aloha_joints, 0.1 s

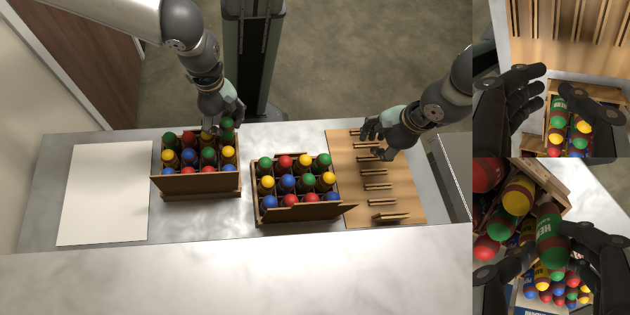R joints 81 45 -104 123 -64 -20 30, 417 -133 164, 10 18 -98, -69 72 6, 34, tips 0 -24 144, 23 16 145, 0 28 147, -23 17 145. L joints 95 36 -118 94 -69 10 -34, 500 230 172, -16 0 -99, 99 -2 -16, 15, tips 0 17 145, 23 -15 146, 0 -15 146, -23 -15 146. Torso joints 924. Base. Camera 767 -141 769, -39 4 -92, 8 100 1
[1.662, 0.629, -2.066, 1.648, -1.207, 0.168, -0.593, 0.12, 0.000, 0.017, 0.145, 0.023, -0.015, 0.146, 0.000, -0.015, 0.146, -0.023, -0.015, 0.146, 1.417, 0.780, -1.819, 2.145, -1.114, -0.341, 0.515, 0.27, 0.000, -0.024, 0.144, 0.023, 0.016, 0.145, 0.000, 0.028, 0.147, -0.023, 0.017, 0.145, 0.924, 0.000, 0.000, 0.000]

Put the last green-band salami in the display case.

[1.662, 0.629, -2.066, 1.649, -1.207, 0.168, -0.593, 0.12, 0.000, 0.017, 0.145, 0.023, -0.015, 0.146, 0.000, -0.016, 0.146, -0.023, -0.015, 0.146, 1.383, 0.771, -1.830, 2.110, -1.085, -0.362, 0.478, 0.15, 0.000, -0.010, 0.140, 0.023, 0.014, 0.144, 0.000, 0.010, 0.142, -0.023, 0.014, 0.144, 0.924, 0.000, 0.000, 0.000]
